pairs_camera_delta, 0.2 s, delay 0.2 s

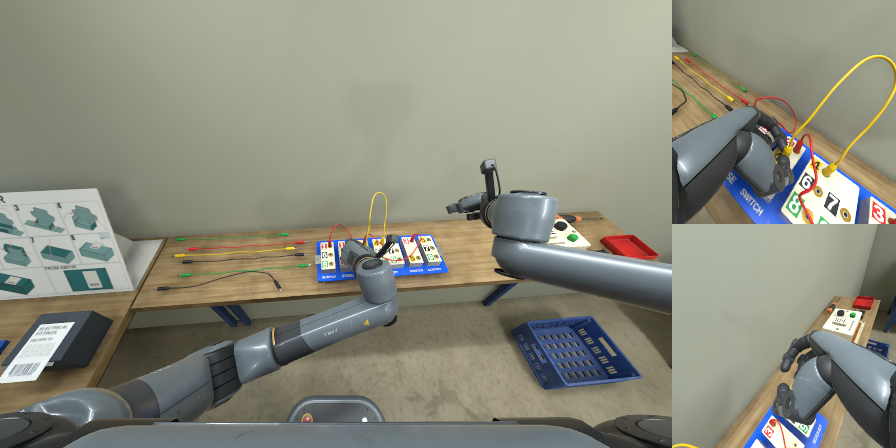R 303 -45 567, -40 3 91, 89 -21 40, 7, tips 17 29 108, 25 63 109, 6 44 75, -13 40 66. L 88 77 682, 45 6 89, 84 31 -45, 0, tips 18 -36 108, 25 -56 109, 6 -45 63, -14 -44 56. Base. Head 0 48. Camera 624, 0 -67 -74

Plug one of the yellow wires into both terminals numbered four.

R: grip=+1 thumb thumb_x=+0 thumb_y=+0 thumb_z=+0 index index_x=+0 index_y=+0 index_z=+0 middle middle_x=+0 middle_y=+0 middle_z=+0 ring ring_x=+0 ring_y=+0 ring_z=+0 | L: position x=+0 y=+2 z=+2 grip=+1 thumb thumb_x=+4 thumb_y=-13 thumb_z=-8 index index_x=-1 index_y=+12 index_z=-8 middle middle_x=+0 middle_y=+0 middle_z=+0 ring ring_x=+0 ring_y=+0 ring_z=+0 | base forward=+0 left=+0 turn_left=+0.0
